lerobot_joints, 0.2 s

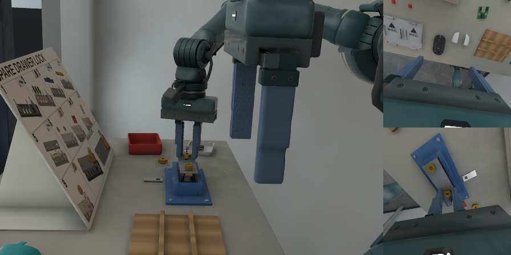R joints 111 41 -125 104 -79 67 162, 455 -201 72, 0 0 -100, 96 -27 0, 22. L joints -30 128 35 99 121 -84 28, 438 342 253, 0 0 -100, 0 -100 0, 110. Torso joints 344. Base. Camera 521 709 360, -8 -97 -25, -100 7 5
{"right_j1.pos": 110.6, "right_j2.pos": 40.9, "right_j3.pos": -124.6, "right_j4.pos": 103.8, "right_j5.pos": -78.8, "right_j6.pos": 66.6, "right_j7.pos": 161.5, "right_grip.pos": 20, "left_j1.pos": -30.5, "left_j2.pos": 127.7, "left_j3.pos": 34.8, "left_j4.pos": 98.6, "left_j5.pos": 121.4, "left_j6.pos": -83.9, "left_j7.pos": 27.9, "left_grip.pos": 100, "t1.pos": 344.4, "forward.pos": 0.0, "left.pos": 0.0, "turn_left.pos": 0.0}

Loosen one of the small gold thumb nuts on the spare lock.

{"right_j1.pos": 110.6, "right_j2.pos": 40.9, "right_j3.pos": -124.6, "right_j4.pos": 103.8, "right_j5.pos": -78.8, "right_j6.pos": 66.6, "right_j7.pos": 161.0, "right_grip.pos": 0, "left_j1.pos": -30.5, "left_j2.pos": 127.7, "left_j3.pos": 34.8, "left_j4.pos": 98.7, "left_j5.pos": 121.4, "left_j6.pos": -83.9, "left_j7.pos": 27.9, "left_grip.pos": 100, "t1.pos": 344.4, "forward.pos": -0.2, "left.pos": -0.1, "turn_left.pos": 0.0}
